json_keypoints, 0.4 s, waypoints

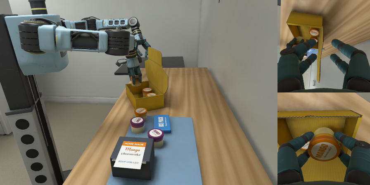R 464 40 128, 11 -1 -99, -3 100 -1, 39, tips 19 -27 131, 19 28 131, -19 29 131, -19 -28 131. L 561 212 231, 10 -55 -83, 98 18 0, 30, tips 19 23 131, 19 -23 132, -19 -23 131, -19 23 131. Base. Camera 258 -965 474, 20 90 -38, 97 -24 -6
{"right": {"points": [450.4, 41.3, 246.9, 465.0, 10.9, 128.0, 463.4, 69.9, 127.4], "thumb": [18.7, -27.0, 130.8], "index": [18.6, 28.3, 131.0], "middle": [-18.6, 28.8, 131.0], "ring": [-18.6, -28.2, 131.1]}, "left": {"points": [548.8, 277.7, 330.5, 585.2, 216.4, 230.7, 536.0, 207.5, 230.8], "thumb": [18.6, 23.1, 131.3], "index": [18.6, -23.1, 131.5], "middle": [-18.6, -23.4, 131.2], "ring": [-18.6, 23.0, 131.2]}, "base": [0.0, 0.0, 0.000]}

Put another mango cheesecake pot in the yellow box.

{"right": {"points": [450.6, 51.2, 246.2, 466.3, 30.0, 127.1, 464.8, 73.7, 127.1], "thumb": [18.2, -19.5, 129.4], "index": [18.6, 15.2, 127.8], "middle": [-18.6, 15.1, 127.6], "ring": [-18.6, -15.1, 127.7]}, "left": {"points": [548.6, 276.5, 330.9, 585.0, 215.3, 231.1, 535.8, 206.4, 231.1], "thumb": [18.6, 23.1, 131.2], "index": [18.6, -23.7, 131.2], "middle": [-18.6, -23.2, 131.2], "ring": [-18.6, 22.7, 131.2]}}
